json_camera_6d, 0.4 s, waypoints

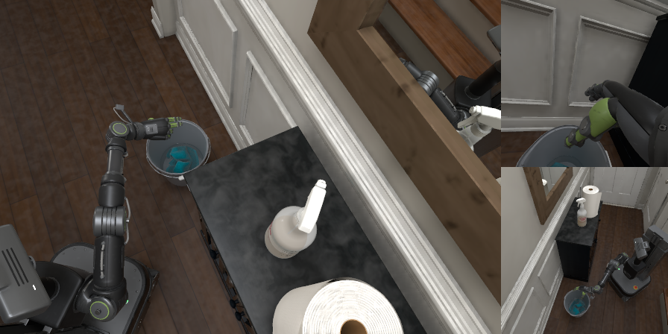R -323 -173 1263, 13 -21 97, 99 -6 -15, 83, tips 16 -2 113, 26 100 109, 7 102 114, -12 46 64, -26 44 58. Camera 1611, 9 -38 -92
{"arm": {"position": [-0.323, -0.173, 1.263], "rotation": [-0.087, -0.976, -0.200, 0.987, -0.057, -0.148], "gripper": 0.083, "thumb": [0.016, -0.002, 0.113], "index": [0.026, 0.100, 0.109], "middle": [0.007, 0.102, 0.114], "ring": [-0.012, 0.046, 0.064], "little": [-0.026, 0.044, 0.058]}}

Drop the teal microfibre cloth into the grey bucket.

{"done": true}
